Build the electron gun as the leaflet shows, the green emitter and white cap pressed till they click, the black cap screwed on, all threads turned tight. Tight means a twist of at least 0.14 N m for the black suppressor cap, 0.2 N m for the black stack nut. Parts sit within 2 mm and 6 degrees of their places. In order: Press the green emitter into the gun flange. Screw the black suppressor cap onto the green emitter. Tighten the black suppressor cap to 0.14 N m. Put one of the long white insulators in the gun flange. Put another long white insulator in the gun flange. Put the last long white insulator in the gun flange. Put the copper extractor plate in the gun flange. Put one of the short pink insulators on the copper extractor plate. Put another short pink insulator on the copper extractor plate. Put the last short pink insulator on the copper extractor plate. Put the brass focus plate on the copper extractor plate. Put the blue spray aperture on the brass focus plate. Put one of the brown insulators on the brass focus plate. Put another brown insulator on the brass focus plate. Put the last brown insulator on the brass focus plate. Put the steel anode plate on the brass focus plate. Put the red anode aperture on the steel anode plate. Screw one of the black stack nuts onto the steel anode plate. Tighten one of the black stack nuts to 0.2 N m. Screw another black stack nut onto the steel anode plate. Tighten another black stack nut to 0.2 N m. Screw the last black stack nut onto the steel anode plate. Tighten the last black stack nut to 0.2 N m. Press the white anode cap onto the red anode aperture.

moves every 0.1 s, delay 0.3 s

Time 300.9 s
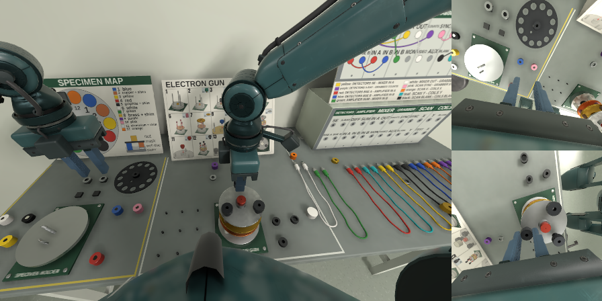C542 R504580309500600500500500400023e561480289 L422571309501600499597500525029e368533260

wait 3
R499501500500477500510
R499501500500454501507
R499502500499443501500e516518517
R500501500500443500500
R499500500500443500500
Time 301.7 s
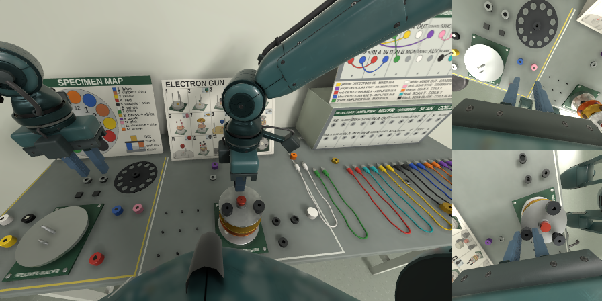C542 R504580309500600500509500400023e562481290 L422571309501600499597500525029e368533260

R499500500500444500500e512518513
R500500501500444500500
R500500500500444500500e510517510
R500500500499443500500
R499500500499443500500e507516509
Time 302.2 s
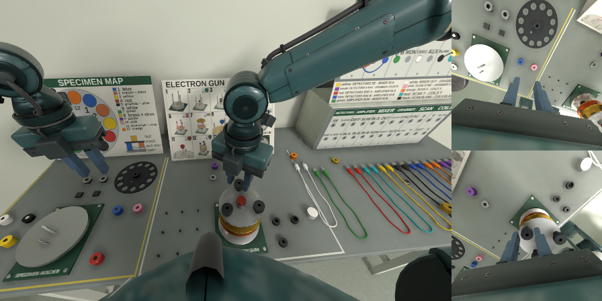C542 R504580309499600500590501457030e569491298 L422571309501600499597500525029e368533260

R499500500500443500500
R500500500500443500500e505513507
R500500500500443500500
R500500500500444500500
R500500500500444500500e504513505
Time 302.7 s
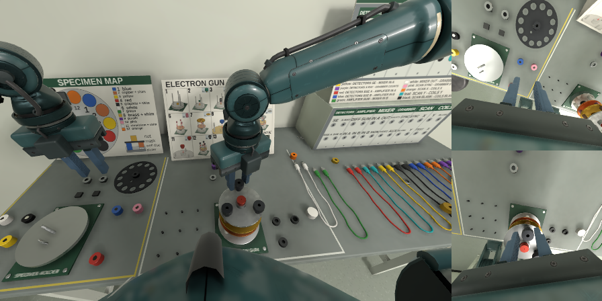C542 R504580309499600500583501556030e574499303 L422571309501600499597500525029e368533260

R500500500500443500500
R500500500500443500500
R499500500500444500500e502511505
R499500500500444500500
R500500500500443500500e501509503
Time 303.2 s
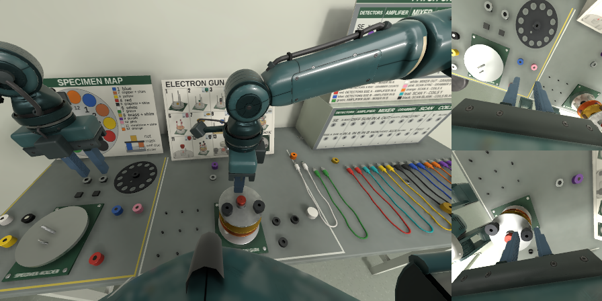C542 R504580309499600500494500600030e577507306 L422571309501600499597500525029e368533260

R500500500500443500500
R500500500500443500500
R500500500500443500500e501509503
R500500501501444500500
R500500500501444500500
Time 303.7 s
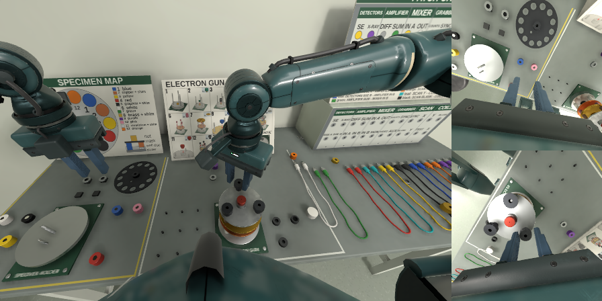C542 R504580309499600499411500546030e578513309 L422571309501600499597500525029e368533260

R500500500500443500500e501510503
R500500500500443500500
R500500500500447500500
R500500500500466500500
R500500500500491500469
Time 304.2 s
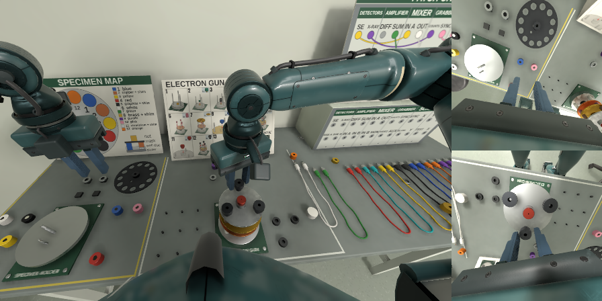C542 R504580309499600500415499447030e579518310 L422571309501600499597500525029e368533260

R500500500500521500500e499493498
R500500500500544500500
R499500499500556500500
R499500499500558500500e498490498
R499500498499557500500
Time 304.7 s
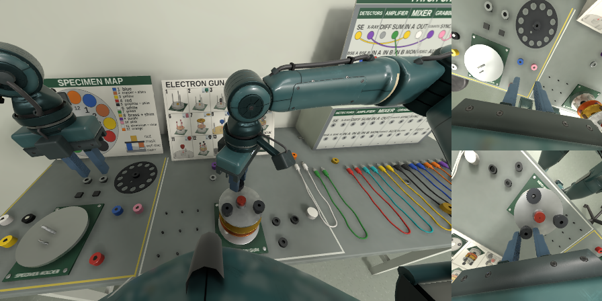C542 R504580309499600500441499419024e579520311 L422571309501600499597500524029e368533259

R498500498499557501500e498487496
R498500498500558501500
R497500498500558501500
R497501498500557501500e497490497
R496501498500557501500
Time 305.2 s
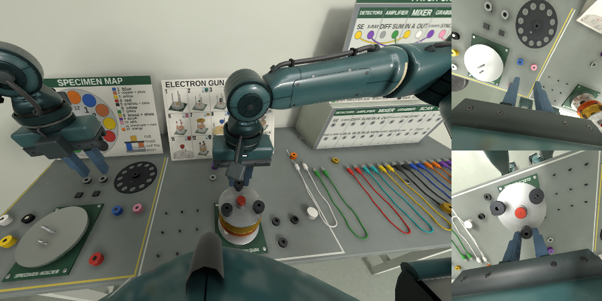C542 R504580309500600500400500508024e578515309 L422571309501600499597500525029e368533259

R496501498500558501500e496488496
R496501499500558502500e497486495
R496501500500558502500
R496501500500558501500
R496501500500558501500e495487495
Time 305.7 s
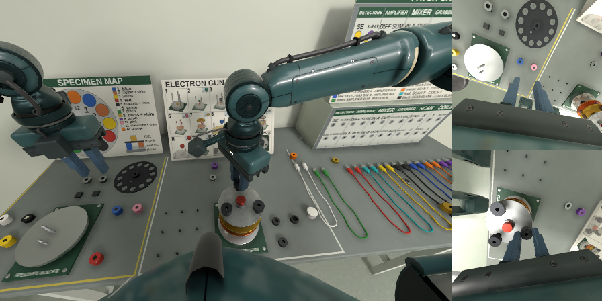C542 R504580309501600500457500590024e577509307 L422571309501600499597500525029e368533260

R497501500501557501500e495485493
R497501501501558501500
R497501501501558501500e494486493
R497501501501558501500
R497501501501557501500e492483491
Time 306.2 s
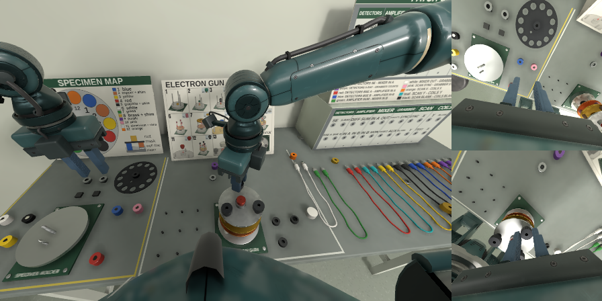C542 R504580308500600499557500582023e575502305 L422571309500600499597500524029e368533260

R498501501501557501500
R498501501501558500500e490482490
R499502501500558500500
R499502501500558500500e487482488
R499502501501558500500
